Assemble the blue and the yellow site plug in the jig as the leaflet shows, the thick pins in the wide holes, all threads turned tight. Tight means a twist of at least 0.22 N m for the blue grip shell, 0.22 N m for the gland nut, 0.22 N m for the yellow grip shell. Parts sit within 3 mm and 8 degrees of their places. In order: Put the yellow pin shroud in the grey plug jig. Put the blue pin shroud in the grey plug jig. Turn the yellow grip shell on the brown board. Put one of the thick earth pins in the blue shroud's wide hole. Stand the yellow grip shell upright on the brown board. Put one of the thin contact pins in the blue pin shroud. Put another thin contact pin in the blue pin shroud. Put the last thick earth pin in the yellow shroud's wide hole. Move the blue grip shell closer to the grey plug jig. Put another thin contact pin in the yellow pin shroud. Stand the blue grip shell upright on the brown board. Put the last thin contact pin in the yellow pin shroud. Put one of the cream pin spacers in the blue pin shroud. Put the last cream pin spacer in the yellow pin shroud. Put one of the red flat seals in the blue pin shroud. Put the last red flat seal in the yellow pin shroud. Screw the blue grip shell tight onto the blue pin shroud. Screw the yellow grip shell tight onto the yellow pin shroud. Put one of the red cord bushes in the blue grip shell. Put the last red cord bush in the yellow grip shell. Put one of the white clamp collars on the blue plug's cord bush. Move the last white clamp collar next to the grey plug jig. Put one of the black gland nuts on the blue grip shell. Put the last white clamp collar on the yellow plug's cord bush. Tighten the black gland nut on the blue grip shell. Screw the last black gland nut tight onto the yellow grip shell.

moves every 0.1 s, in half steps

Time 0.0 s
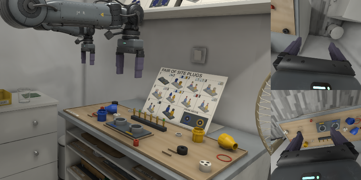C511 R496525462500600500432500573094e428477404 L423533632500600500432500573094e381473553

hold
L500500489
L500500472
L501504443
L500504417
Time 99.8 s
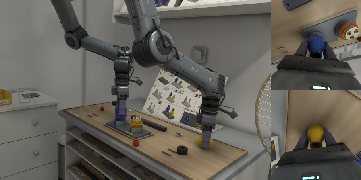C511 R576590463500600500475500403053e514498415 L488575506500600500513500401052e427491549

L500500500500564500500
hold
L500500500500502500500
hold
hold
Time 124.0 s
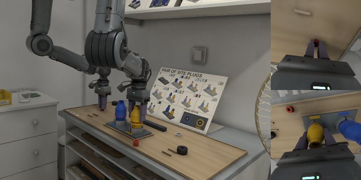C511 R507575486501600500436500576053e482499401 L458589566500600500431500573016e393502513

R497500500501612501500
R496500501500614500500
R496500501499614501500
R496500501501612501500
R496500501501612501500
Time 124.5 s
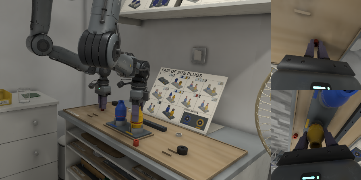C511 R507575486500600500536500593053e476500405 L459589566500600500431500573016e393502513

R497500503501614501500
R497500503500614500500
R497500503500614500500
R499500504501614501500e460498545
R497500503501614501500
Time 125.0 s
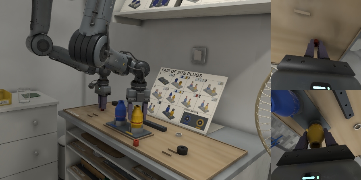C511 R507575486500600500599500512053e468500415 L458589566500600500431500573016e393502513

R499500501500604500510e456490549
R497500503500566500500
hold
hold
R500500500500500500500
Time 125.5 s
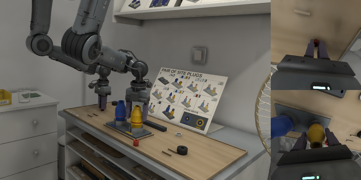C511 R506575486500600500593500462063e462498422 L458589566500600500431500573016e393502513

hold
R500500500500492500500
R501500501500452500500e529508469
R501500501500410500500
R503500497500390500500
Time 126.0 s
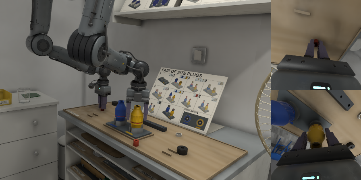C511 R507575486500600499600500507063e467500417 L459589566500600500431500573016e393502513

R499500499500386500500
R499500501501386501500
R500500500501388501500
R500500500500388500500
R500500500500388500500
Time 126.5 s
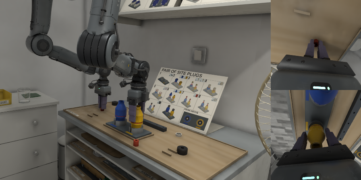C511 R506575486501600499540500592063e476500406 L458589566500600500431500573016e393502513

R500500500501390501500
R500500500501390501500
R500500500500388500500
R500498500500388500500
R500500500501390501500
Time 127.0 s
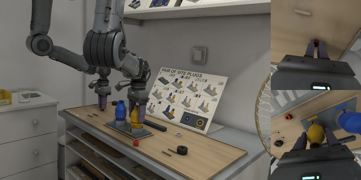C511 R506575486501600500438500579063e481499402 L458589566500600500431500573016e393502513

R500500500500390503500
R499500501499388501500
R501500501500388500500
R500500500500388500500
R499500499500390500500
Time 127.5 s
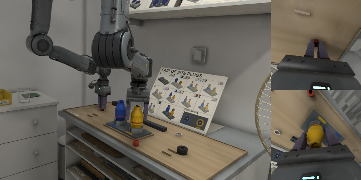C511 R506575486501600500401500483063e487500402 L458589566500600500431500573016e393502513

R499500501500388500500e538504513
R500500500500388500500
R503500500499388501500
R500500500499390501500
R499500501500390500500
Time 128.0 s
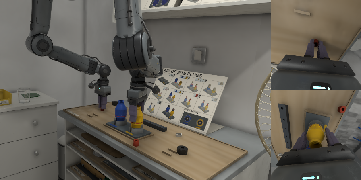C511 R506575486501600500468501405063e499500405 L458589566500600500431500573016e393502513

R500500500500390500500
R501500501499388501500
R501500501499388501500
R500502500499390501500
R499502499499388501500e562476520
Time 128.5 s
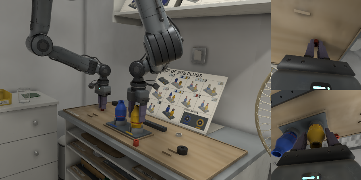C511 R506575486500600500568500427063e520495411 L458589566500600500431500573016e393502513

R500500500500388503500
R500500500501396501460
R500500500500436500460
R499500499500480500460
hold
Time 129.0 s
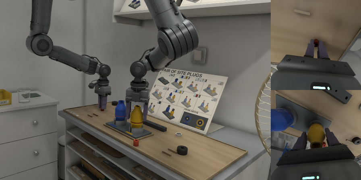C511 R506575486500600500598500479061e530490415 L458589566500600500431500573016e393502513

R500500500500500500500
R500498503500500500460
R499498501500500500490
R500500503500500500490
R500500503500500500490
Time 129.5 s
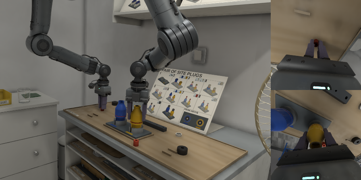C511 R506575486500600499598500479052e530490416 L458589565500600500431500573016e393502513

hold
hold
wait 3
R499500501501548501500
R500500503501594501500e454522475
R499500501501610499500
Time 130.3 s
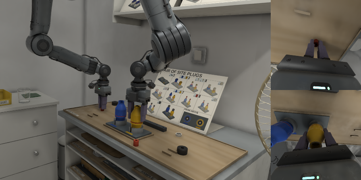C511 R506575486500600500579500439052e525493413 L458589565500600500431500573016e393502513

R499500501501610499500
R500500503500610500500
R500500503501612501500e425522481
R499500501500610500500
R500500500500610500500
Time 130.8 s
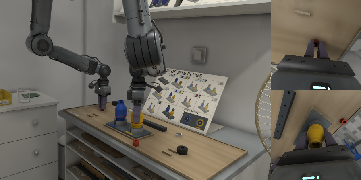C511 R506575486500600500487500401052e507499408 L458589565500600500431500573016e393502513

R500500500500610500500
R500500500500610500500
R500500500500610500500
R499500499500610500500
R499500499500610500500
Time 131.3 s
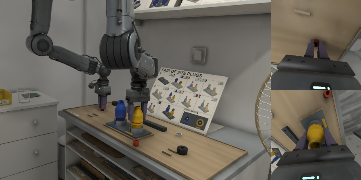C511 R507576486500600500407500462052e491500404 L458589566500600500431500573016e393502513

R499500499500610500500
R499500499500610500500
R499500499500610500500
R497500500500610500500
R497500500500610500500
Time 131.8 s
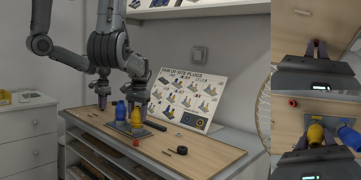C511 R507576486500600500421500561052e484500402 L458589566500600500431500573016e393502513

R497500500500610500500
R497500500500610500500
R497500500501610501500
R496500501501610501500
R496500501500610500500
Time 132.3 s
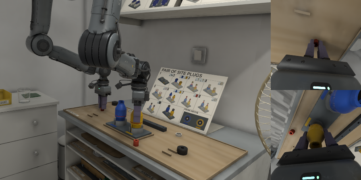C511 R507576486500600500514500599052e478500404 L458589566500600500431500573016e393502513

R496500501500610500500
R497500503501608501500
R497500503501608501500
R497500503500610500500
R497500503500610500500e473500535
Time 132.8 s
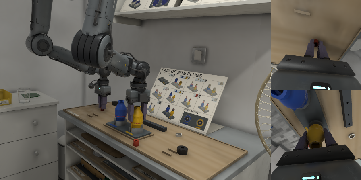C511 R507576486500600500593500538052e471500411 L458589566500600500431500573016e393502513

R497500503500610500500
R499500501501602501500
R499500501500564500500
R497500503500524500500
hold
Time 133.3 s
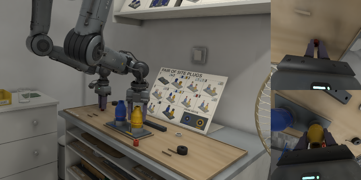C511 R507576486500600500598500480052e464499419 L459589565500600500431500573016e393502513

hold
R497500503500502500511
hold
hold
hold
R501496499 L501498499
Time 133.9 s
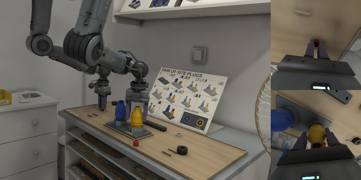C511 R506576486500600500598500479063e464499420 L458589566500600500431500573016e393502513

R501484499 L503484494
R500470500 L506470489
R501448501500498500500e602516462 L516464468501502499500
R501430501500494500472e666514441 L526462444503504497500
R504440479499476501500e644496432 L536458428503504497500
